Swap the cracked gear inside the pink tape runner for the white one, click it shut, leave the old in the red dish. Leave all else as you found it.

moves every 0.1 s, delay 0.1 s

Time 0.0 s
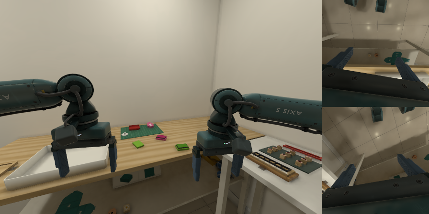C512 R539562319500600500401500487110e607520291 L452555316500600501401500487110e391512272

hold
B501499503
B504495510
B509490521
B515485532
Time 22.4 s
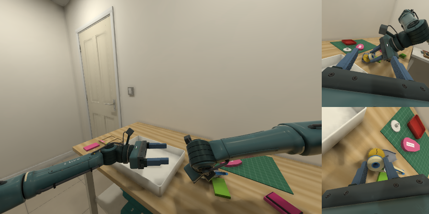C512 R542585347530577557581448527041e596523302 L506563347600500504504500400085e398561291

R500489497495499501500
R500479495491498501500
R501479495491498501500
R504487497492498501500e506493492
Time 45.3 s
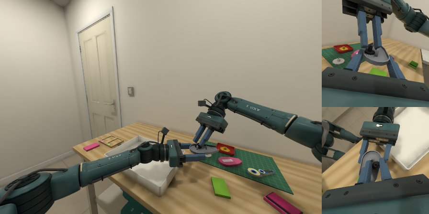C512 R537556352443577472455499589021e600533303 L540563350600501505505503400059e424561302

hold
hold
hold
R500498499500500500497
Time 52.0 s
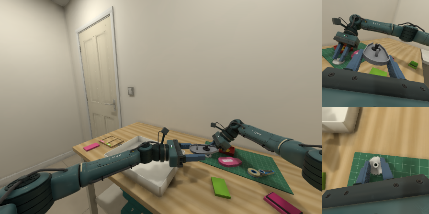C512 R564591389437576515523500597026e599548306 L540563350600501505505503400059e424561302

hold
hold
hold
hold
R500490499
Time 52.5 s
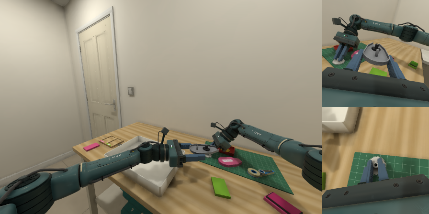C512 R564591389437576515523500597013e599548306 L540563350600501505505503400059e424561302

R499478498500499500500
R495462494500498500500
R491452489500496499500
R487446481501494499500
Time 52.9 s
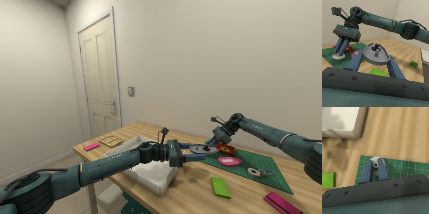C512 R562581387437577514521500598013e600545305 L540563350600501505505503400059e424561302

R483446475501493500500
R479449471500493500500e508477488
R477453468500493500500e507478489
R473457463500492500500e508481488
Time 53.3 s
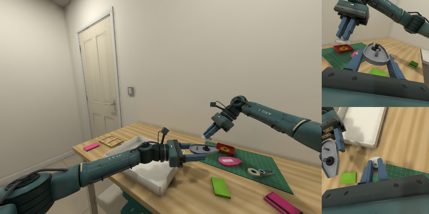C512 R555559377437577508512499599013e603535301 L540563350600501505505503400059e424561302

R471464459500492500500
R467476455500493500500
R466489453500494500500
R472501461500495500500
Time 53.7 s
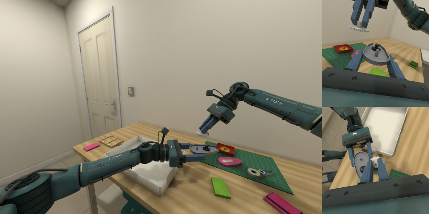C512 R540546357437577502501498600013e608530294 L540564350600501505505503400059e424561302

R480508472
R488511484499498501500
R494511492
R498510498
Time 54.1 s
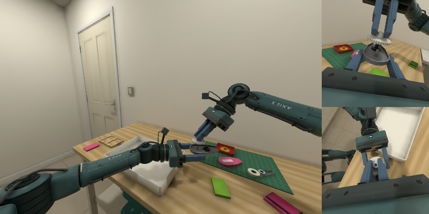C512 R535549349437577500498499600013e611531292 L540564350600501505505503400059e424561302

R500509500
R500505500
R500502500
hold
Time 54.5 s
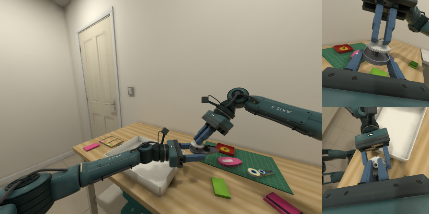C512 R534552348436577499497499600013e612532292 L540564350600501505505503400059e424561302

hold
R500501500
R500502500
R500504500
R500507500
R500509500
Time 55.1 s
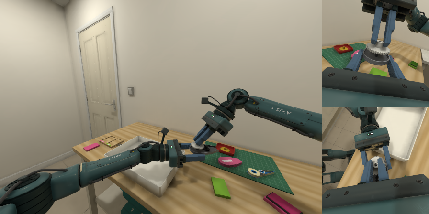C512 R534553348436577499497499600013e612533292 L540564350600501505505503400059e424561302

R500510500
R500508500
R500506500
hold
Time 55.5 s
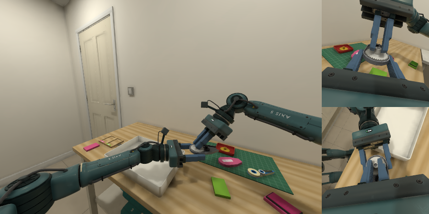C512 R534557348436577499497499600013e613534292 L540564350600501505505503400059e424561302

hold
hold
R500500500
R500501500500500500513
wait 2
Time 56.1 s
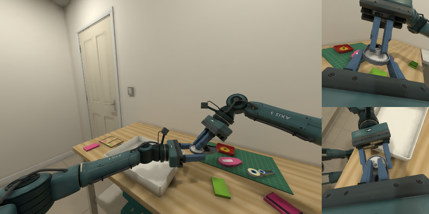C512 R534557349436577499497499600015e613535292 L540564350600501505505503400059e424561302

hold
R500499500500500500529
R500492500
R501484500e497491500
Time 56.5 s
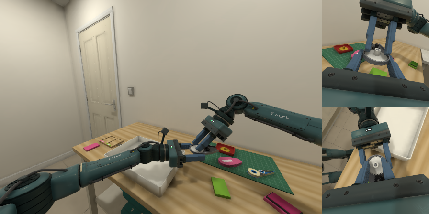C512 R534557348436577499497499600035e613535292 L540564350600501505505503400059e424561302

R504484501
R510488501
R528490503
R548490504
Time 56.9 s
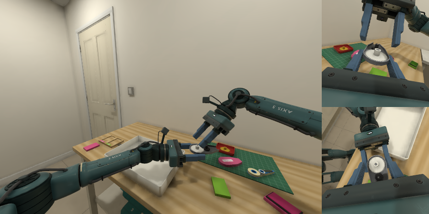C512 R536552349436577499497499600055e612532291 L540563350600501505505503400059e424561302

R562496506
R566503506
R566513506499499500500e511507487
R564520506
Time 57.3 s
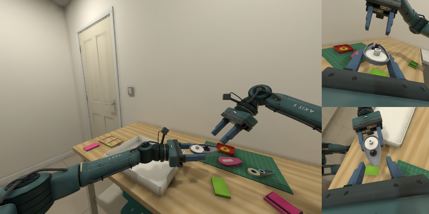C512 R559550351436577499497499600055e617535286 L540563350600501505505503400059e424561302

R561528506
R559535506
R555541505
R550544504
